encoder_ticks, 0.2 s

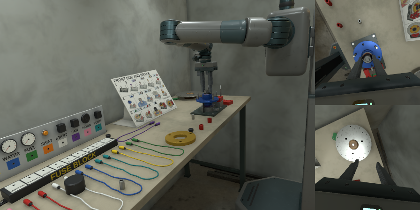R joints 106 47 -111 97 -80 80 77, 631 -311 184, 0 0 -100, -50 -86 0, 69. L joints 98 26 -104 126 -90 78 -3, 448 69 136, 0 0 -100, 98 -22 0, 38. Torso joints 706. Base. Camera -61 1304 394, 56 -79 -24, -82 -56 -9
3255,2581,790,3148,1135,2961,2927,69,3162,2343,869,3485,1022,2933,2012,38,706,0,0,2048

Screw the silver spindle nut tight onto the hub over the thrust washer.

3255,2581,789,3149,1134,2961,2927,69,3162,2346,868,3489,1016,2929,2398,38,706,0,0,2048
